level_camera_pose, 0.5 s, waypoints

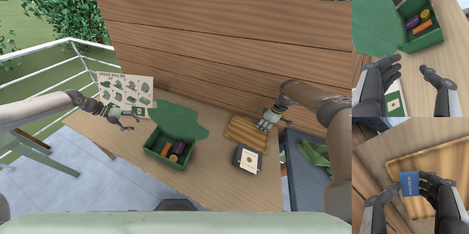R 575 627 465, 1 100 -1, -70 1 -71, 35, tips 0 -28 144, 23 25 146, 0 25 146, -23 25 146. L -245 544 422, 77 64 0, -49 59 -64, 39, tips 0 29 145, 23 -28 146, 0 -28 146, -23 -28 147. Base. Head 0 49. Camera 1460, 0 75 66, 100 0 0
R644657366501600499430501429035t500500500i500500500m500500500r500500500 L439636355577564500451559436039t500500500i500500500m500500500r500500500 B500500500 E500500

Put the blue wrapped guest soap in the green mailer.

R643647366501600499430500429020t500518494i500490497m500490498r500491497 L439636355577564500451559436040r500500499
